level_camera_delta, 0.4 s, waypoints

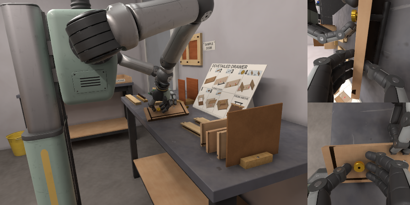R 5 282 1072, -17 82 54, 94 -2 33, 27, tips 0 -23 145, 23 21 146, 0 21 146, -23 21 146. L 78 287 1142, 20 47 -86, -16 88 45, 12, tips 0 16 144, 23 -14 146, 0 -14 146, -23 -15 146. Base. Camera 1141, -2 22 97, 100 7 0

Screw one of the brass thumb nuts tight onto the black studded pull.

R501500500503500502490t500506500i500494500m500494500r500495500 L500500500500500500488t500479489i500511496m500513494r500511496 B500500500
